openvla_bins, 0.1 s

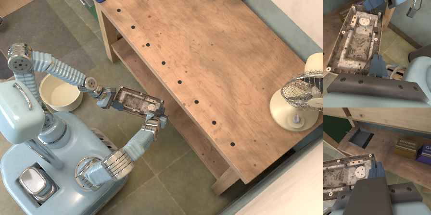R 1 14 1792, 26 -45 85, 94 32 -11, 4. L -208 2 1796, 62 49 61, -34 87 -35, 1. Camera 2259, 2 -37 -93

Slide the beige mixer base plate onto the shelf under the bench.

130 129 136 128 128 128 0 129 129 136 129 127 129 0
